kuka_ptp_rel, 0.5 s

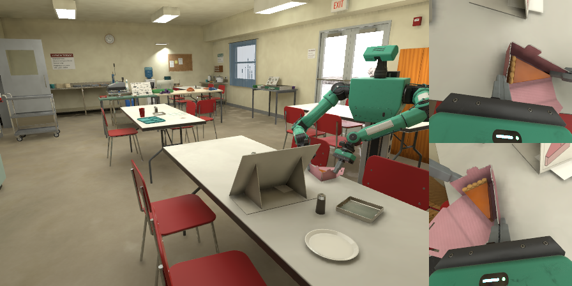R joints 35 32 -41 84 -118 52 -25, 706 -160 773, 46 54 -71, 77 -64 1, 1. L joints 86 15 -116 81 -123 43 66, 716 -1 799, 50 -21 -84, -37 -93 1, 0. Torso joints 621. Base. Camera 2226 510 1394, -69 -67 -27, -69 72 -2

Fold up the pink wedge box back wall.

R: PTP_REL {A1 -0.02, A2 0.02, A3 0.01, A4 0.09, A5 -0.04, A6 0.01, A7 0.06}
R: GRIP(0.0)
L: PTP_REL {A1 1.41, A2 2.05, A3 -0.94, A4 3.76, A5 4.21, A6 0.78, A7 -5.44}
L: GRIP(0.4)
